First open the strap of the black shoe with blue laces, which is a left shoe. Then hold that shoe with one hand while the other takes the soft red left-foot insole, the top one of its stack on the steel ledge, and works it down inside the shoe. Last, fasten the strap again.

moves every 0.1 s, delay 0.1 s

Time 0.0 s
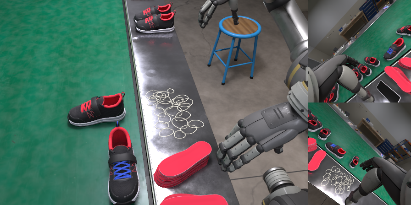C544 R546606442500600499401500486080t513490603i518589604m503590605r489590602l476588586e606613494 L540600324500600500599500514081t513510603i518411604m503410605r489410602l476412586e584590258

hold
Lt500501500i500498500
Lt500507497i500492496m500495498r500498499
Lt500514493i500488493m500490494r500492496l499496497
Lt499517489i500483489m500483488r500486492l499491493
Lt500514489i500485489r500485490l498485486
Li500489491m500491493l499487488
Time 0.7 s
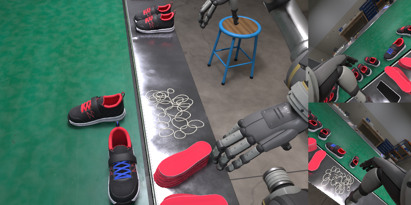C544 R546606442500600499401500486080t513490603i518589604m503590605r489590602l476588586e606613494 L540600324500600500599500514081t512526595i518399598m503397597r489399597l476408583e584590258

R500500500 Lt500504496m500494496r500494495
Li500497496r500495495
L500500500l499497496
Rm500499500 Lt500500499r500498498l499497496
Ri498500500m500484499r500491501l500498501 Lt499500499
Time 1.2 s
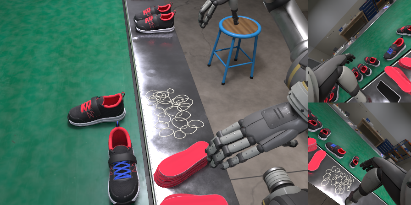C544 R546606442500600499401500486080t513490603i518589604m503590605r489590602l476588586e606613494 L540600324500600500599500514081t512531589i518390590m503389591r489389588l475397573e584590258

Ri496500500m500463488r500464495l502480506 Lt500500499
Ri496500500m501453468r502447473l505455497
Ri497500500m502465463r502457456l506449473 Lt501500500
Rm501485474l503469461
Rm501496489l502490471
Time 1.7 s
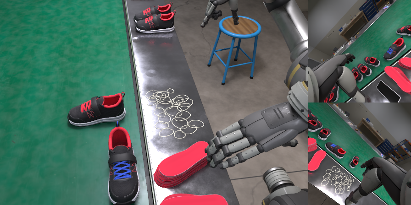C544 R546606442500600499401500486061t513490603i513589604m505538572r491534568l482535573e606613494 L540600324500600500599500514081t513531589i518390590m503389591r489389588l475396572e584590258

Rm500499495l500500486
Rm500500496r500501496 Lm500501500l500499500
R497504495502497501500t500503501i500497501 L495504502502500500500t500497503i500504503m500505503r500504503l501504505
R491511487504491503500t500507501i500493501 L488511504504500501500t500493506i500507506m500505504r500507506
R483521476507484505500t500509499i500491498 L478521507507500501500t500496504i500509507m500505504r500505504
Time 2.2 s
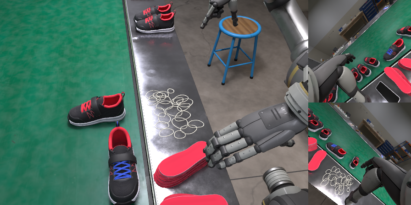C544 R545607440498600501402499482058t513491604i513587604m505537563r491534556l482532551e606612494 L538601325500600502599500514081t513530590i518392591m503392593r489391589l475398574e583590258

R477528467510479507500t500510494i500490493r500500499 L469528511510500501500i500504504m500504504r500505504l501503503
R475532463512475508500t500511489i500491489 L465532512511500502500t500499501i500504503m500505504r500505503
R475533462512474509500t500511488i500491489 L465533512511500502500r500504503
R474533461512474509500t500509493i500496496 L465533513512500502500t500497502e489523500
R474533461512474509500t500506499i500494499m500500499r500500499l501501499 L465533513512499502500t500496502
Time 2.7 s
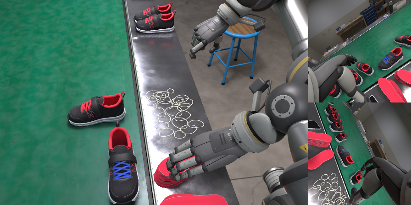C544 R532623422480597517419494442032t513509593i513570593m505537563r491534555l482532550e604603491 L521617331497598521599500514081t513525594i518400598m503399599r489399595l476402578e576602257

R474533461512474509500t500498499i500500498r501500500l501500500 L465533512512499502500t500498501i500502501m500502501
R474534462511473509500t500501498i500498498 L465533513512500502500t500494503i500505502m500503501
R474534462511473509500t500501498i500502499 L465533513512500502500t500499501i500501500m500501500
R474533463512474509500t500509498i501492498m500500499r499500499l500500499e461468462 L465533513512500502500i500498499m500499500
R474533463512474509500t500501500i500498500m500500501r499500500l500501500e460467453 L465533512512500502500m500498499
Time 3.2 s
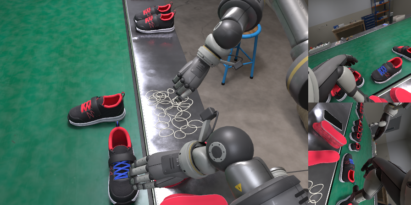C544 R517641402455586523457501410027t513512591i513568592m505537562r492534555l483532550e589585478 L501636339494590542599500515081t513520598i517403599m503401599r489399596l476402578e570617259

R475533462512474509500t500505499i500494499m501500500r500500499l500501499e457479452 L465533512511499502500
R474535463512474508500t500497500i500502501m500500501r500500501l500500501e455492454 L466536513511499502500t500501500
R473535464511474508500e456500454 L469537514510500502500
R473534468510477508500e460508461 L477538514507500501500
R476532479507483507500e465521476 L486541516
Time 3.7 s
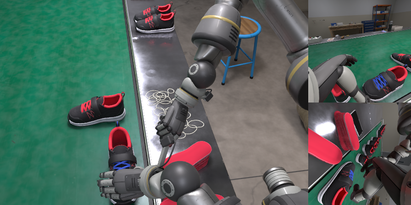C544 R501659381432572514502520402024t513514590i514565592m505537562r492534556l482533551e565575452 L482655347491580560599500515081t513521598i518400598m503399599r489399596l476402578e563632265

R485522491503491504500l500500499 L492534513
L496515506
hold
hold
L500501500
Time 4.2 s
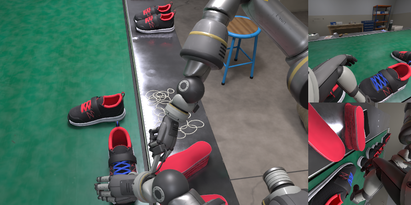C544 R496666377427568509512525404025t513513590i514565592m505537562r492534556l482533550e556581446 L480665351491579561599500515081t513521598i518400598m503399599r489399596l476402578e561639270

hold
R501498502500501500500
R502495510500504500500
R503492520500509500500
R505486531500514500500
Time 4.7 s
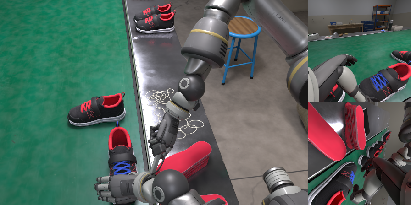C544 R497665380428568512508525404025t513513590i514565592m505537562r492534556l482533550e557580447 L479666351491579561599500515081t513521598i518400598m503399599r489399596l476402578e561639270

R507482539500517500500
R507481541500518500500
R506482542500518500500
R506482542500518500500
R507481542501518500500
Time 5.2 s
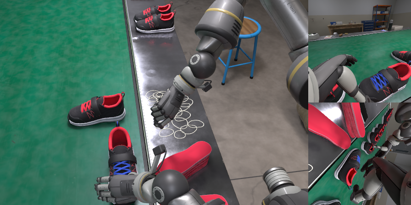C544 R500656403436569534477524406025t513513590i514565592m505537563r492534556l482533550e571575458 L479666351491579561599500515081t513521598i518400598m503399599r489399596l476402578e561639270

R506481541501518500500
R506482539500518500500
R504486532500515500500
R503490523501510500500
R501495511
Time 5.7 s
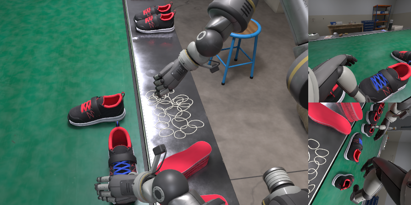C544 R504647423449569552449524417025t513513590i514565592m505537563r492534556l482533550e586569464 L479666351491579561599500515081t513521598i518400598m503399599r489399596l476402578e561639270

R500498503
hold
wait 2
R501501500499501500500
R502501501497503499500
R503501503494505498500
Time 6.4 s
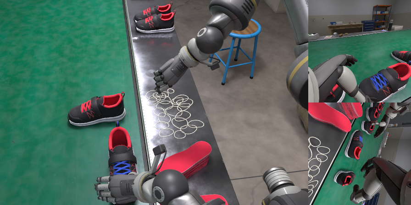C544 R504646425450569553447525419025t513513590i514565592m505537563r492534556l482533550e588569464 L479666351491579561599500515081t513521598i518400598m503399599r489399596l476402578e561639270

R504501504491507497500
R505502505488509497500
R506503505485512496500e508506510
R508503505482514495500e510505509
R508502504479516494500e512507511
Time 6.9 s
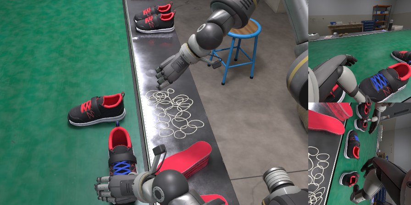C544 R507648427462581545436513424025t513513590i514565592m505537563r492534556l482533550e591571469 L479666351491579561599500515081t513521598i518400598m503399599r489399596l476402578e561639270

R509502503476518493500e512510513
R508502501473520492500e513511514
R508500499470521492500e514513515
R507498498467522491500e514515516
R506495497464524490500e514517517
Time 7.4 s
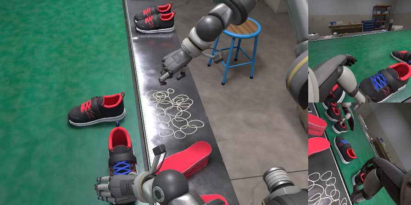C544 R513649427485599509413492451025t513513590i514565592m505537563r492534556l482533550e598577476 L479666351491579561599500515081t513521598i518400598m503399599r489399596l476402578e561639270

R504493495461525489500e513520517
R501491494459525487500e512522516
R498489495457525486500e511525516
R495485496455525485500e510527516
R493482497453525483500e508528515
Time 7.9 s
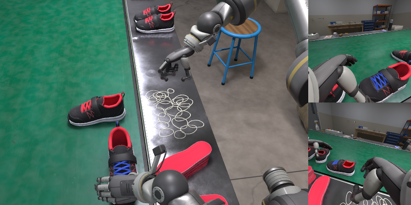C544 R514644422496580440400497503025t513513590i514565592m505537563r492534556l482533550e605589485 L479666351491579561599499515081t513521598i518400598m503399599r489399596l476402578e561639270

R490483499451525481500e505530513
R486485503449524480500e504531512
R484486506448522479500e500532510
R483488507448520477500e497533509
R482493508448518474500
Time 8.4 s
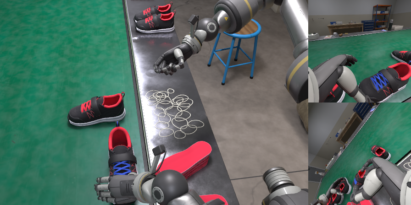C544 R507632421474503404418551524025t513513590i514565592m505537563r492534556l482533550e608605492 L479666351491579561599500515081t513521598i518400598m503399599r489399596l476402578e561639270

R480499508448517472500
R478505506448515470500
R479511503449513469500
R480517498451511468500
R481522491453509467500
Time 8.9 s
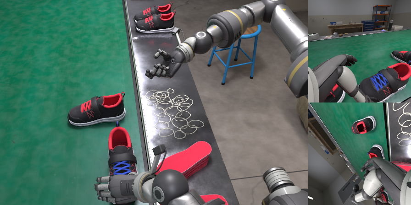C544 R495631426432450446461587468025t513513590i514565592m505537563r492534556l482533550e602623494 L479666351491579561599500515081t513521598i518400598m503399599r489399596l476402578e561639270

R483526485455508465500
R486527477457506463500
R489526467462504464500e469514489
R491524462471504468500e467509487
R493517462481503473500e468505486
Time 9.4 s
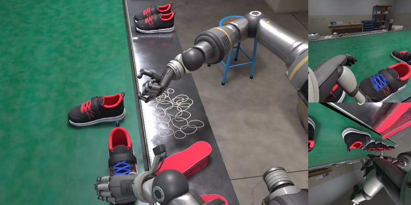C544 R485646416402484490502545411025t513513590i514565592m505537563r492534556l482533550e588635491 L479666351491579560599500515081t513521598i518400598m503399599r489399596l476402578e561639270

R497513463488501477500e469501485
R499509464492500480500e470497484
R501509465495500481500e472492484
R504507467497501482500e474487485
R506505471499501483500e476485484
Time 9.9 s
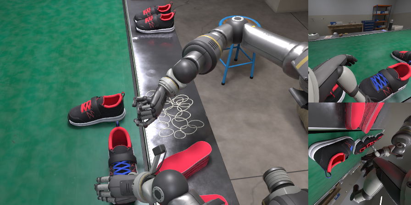C544 R483655396404526492514520403025t513513590i514565592m505537563r492534556l482533550e571635482 L479666351491579561599500515081t513521598i518400598m503399599r489399596l476402578e561639270

R507505475501501484500e479484485
R508504478502501486500e481482485
R508503482503501488500e484482486
R508502486504502489500e486482486
R508502489505503490500e488482488
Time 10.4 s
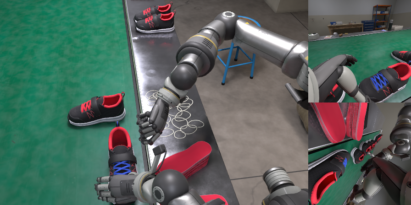C544 R488658382415552495517518403025t513513590i514565592m505537563r492534556l482533550e560626474 L479666351491579561599500515081t513521598i518400598m503399599r489399596l476402578e561639270

R507502491505502491500e490484489
R506501494504502493500e493485490
R505500496504503494500e495486492
R505500497504502495500e496488493
R503501499503502496500e497491495
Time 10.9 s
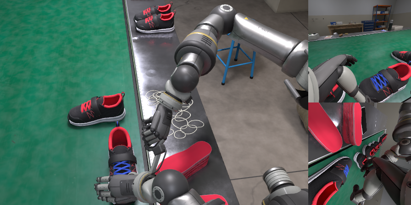C544 R492659378424565504515524404025t513513590i514565592m505537563r492534556l482533550e555617468 L479665351491579561599500515081t513521598i518400598m503399599r489399596l476402578e561639270

R502500499502502497500
hold
R501499500
hold
hold
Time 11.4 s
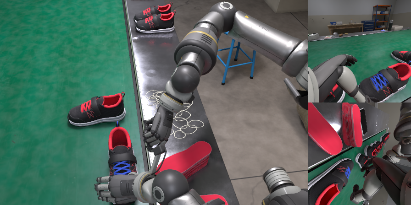C544 R493659378427568509514527405025t513513590i514565592m505537563r492534556l482533550e554614466 L479665351491579561599500515081t513521598i518400598m503399599r489399596l476402578e561639270

hold
hold
R500502500 L499506503t500496502i500503502m500503502r500504502l500503503
R499506499 L499512506t500495502i500505503m500504503r500505503l500505504
R497511499 L498520509501500500500t500496502m500504503e498508506
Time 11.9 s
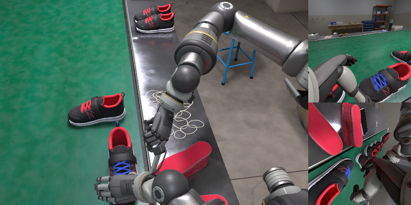C544 R493660378427568508514527405025t513513590i514565592m505537563r492534556l482533550e554614466 L479666351491579561599500515081t513521598i518401598m503400599r489400596l476403578e561639271

R497512499 L498524511t500494502i500503501m500501500
R498513499 L498526512t500503499i500500501m500501501
R498513499501500500500 L498527511t500501500m500501501
R497513499 L498526511t500494502i500504501m500504501
R497513499e497502497 L498524510500500501500t500499501i500501500m500501501
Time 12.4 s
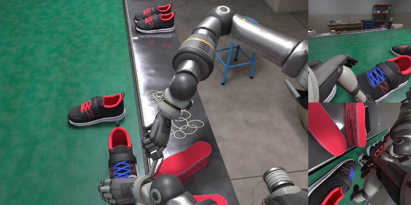C544 R492666377427568509514527405025t513513590i514565592m505537563r492534556l482533550e552617465 L478679357491579561599500515081t513518600i517404601m503404602r489404599l476407582e559646275

R497513500 L499522509
R497513500 L499520507t500503499m500499500
R498511499 L499515505e499504506
R499507499 L499510504e499501504
R500503500 L500504501e499501502
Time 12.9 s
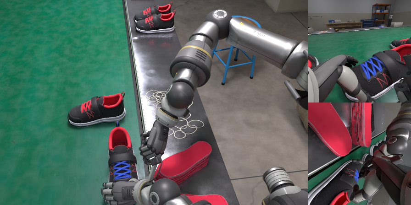C544 R490673377427568509514527405025t513513590i514565592m505537563r492534556l482533550e551620464 L477691362491579561599500515081t513516600i517405601m503405602r489404599l476407582e559652280

Le500502500
hold
R500500500
Lt500498501i500502501m500502501r500501501l500502501
Lt500495503i500505503m500505503r500504503l500505504
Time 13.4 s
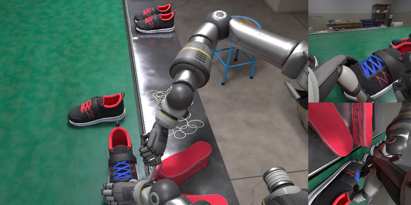C544 R490674377427568509514527405025t513513590i514565592m505537563r492534556l482533550e551620463 L477692362490579561599501515081t513516600i517405601m503405602r489404599l476407582e559653280

Lr500505503
Lt500495503i500506503m500505502r500506502l500504503
Lt500494502i500506502m500506501r500506501l500504503
Li500505501m500505500r500502500l500504502
Lt500495501i500504501m500505500r500498500
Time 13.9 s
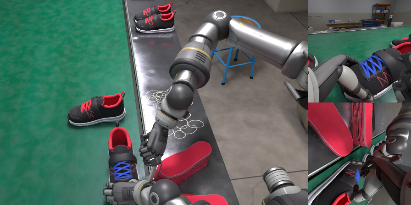C544 R490674377427568509514527405025t513513590i514565592m505537563r492534556l482533550e551620463 L477692362490579561599500515081t513509604i517414605m503413605r489411602l476414587e559653280

Lt500495501i500505500m500505500l500500501
Lt500498500i500501500m500505500l500499499
Lt500491502i500503501m500502500r500501500l500501500
Lt500474503i500511503m500505501r500504501l500504502
Lt501460500i500519502m500509500r500505501l500503502
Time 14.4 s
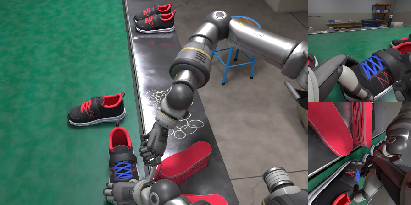C544 R490674377427568509514527405025t513513590i514565592m505537563r492534556l482533550e551620463 L477692362490579561599501515079t513507604i517416605m503416605r489409602l477417588e559653280

Lt502457498i500522501m500512500r500506502l500503501
Lt501459498
Li499522502l500501500
Ll500501501
hold
R498501500500499500500
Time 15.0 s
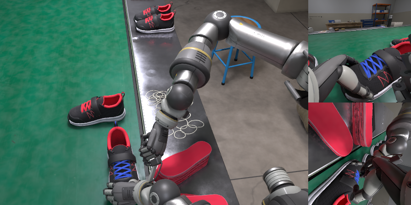C544 R490674377427568509514527405025t513513590i514565592m505537563r492534556l482533550e551620463 L477692362490579561599501515076t514504605i517416606m503416605r489412603l477418589e559653280

R492508502500497500500
R486516504500496500500
R487515503500497500500
R490510502500498500500
R491508501 Lt499459498r501503501l501502501
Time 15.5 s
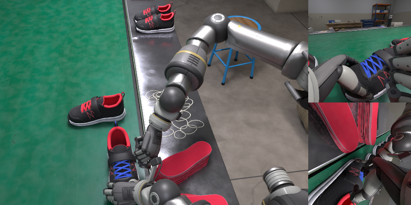C544 R486679378427568506518527406025t513513590i514565592m505537563r492534556l482533550e550622462 L477692362490579561599501515076t514504605i517416606m503416605r489412603l477418589e559653280

R492508501
R495505500
R499501500
hold
hold
Rt500501500i500498500
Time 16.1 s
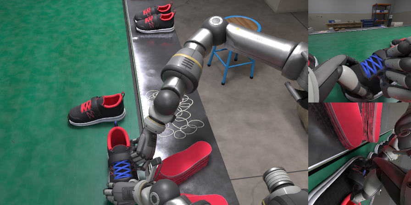C544 R482682378427568505519527406025t513513590i514565592m505537563r492534556l482533550e549624461 L477692362490579561599501515076t514504605i518416606m503416605r490412603l477418589e559653280

Rt500505500i500495500
Rt501504500 Lt498460498
Rt501503500i501495500
Ri501495500
Rt500502500i501495500
Rt500503500i500495500
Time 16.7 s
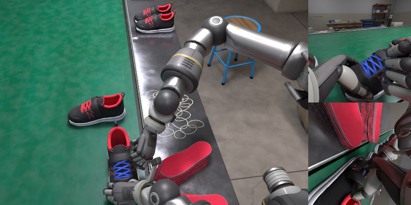C544 R482682378427568505519527406018t514517590i514558592m505537562r492534556l482533550e549624461 L477692362490579561599501515076t513504605i517416606m503416605r490412603l477418589e559653280

Rt500504500i500495500
Rt501504500i500500499
Rt501504500i500501499
Rt501504500
Rt500503500
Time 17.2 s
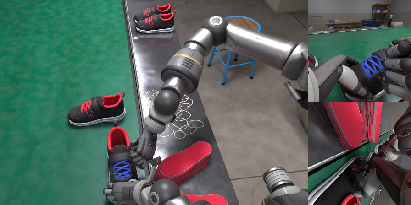C544 R482682378427568505519527406011t514522591i515556591m505537562r492534556l482533550e549624461 L477692362490579561599501515076t513504605i517416606m503416605r490412603l477418589e559653280

Rt500503500
Rt500501500
Rt500503498i501496499m500500499r500500499
Rt500507496i501491497m500500497r500500497l501500498
Rt501511494i502488494
Rm500500497l501500498
Rt501513494i502488494m500500497r500500498l501500498
Rr500500498
Rm500500497r500500498l500500498
Rr500500498l500500498 Lt497460498m501512501
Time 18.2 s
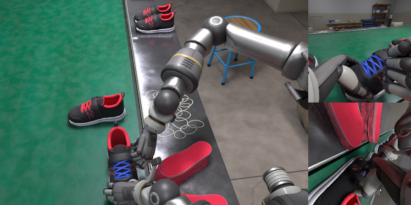C544 R483682378427568505519527406009t515525591i514556591m505537557r492533551l483533546e549624461 L477692362490579561599501515076t513504605i517416606m503416605r490412603l477418589e559653280

R499498499
R498496498500500499500m500500498r500500498l500501498
R497493498
R496492497500501499500
R493490496500501498500m500501498r500501499l500501499
R491489495
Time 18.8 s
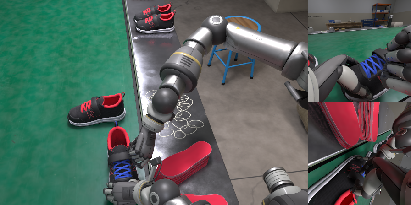C544 R481680377428569506519527406009t515525591i514556591m505537554r492533549l482534544e548622460 L477692362490579561599500515076t513504605i518416606m504416606r490412603l477418589e559653280

R488488494500501498500e494491489
R485488494501501497500
R482490494501501497500r499501499
R481492494501501497500
R479495495501501496500
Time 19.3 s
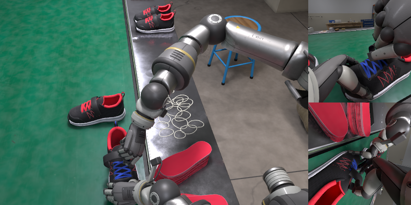C544 R475672374431572507518527406009t515525590i514556591m505538552r492534548l482535543e544618454 L477692362490579561599500515076t513504605i518416606m504416606r490412603l477418589e559653281

R478497495
R478500496500501497500
R479503497500501497500
R480505498501500497500
R482507498501500497500e492504482
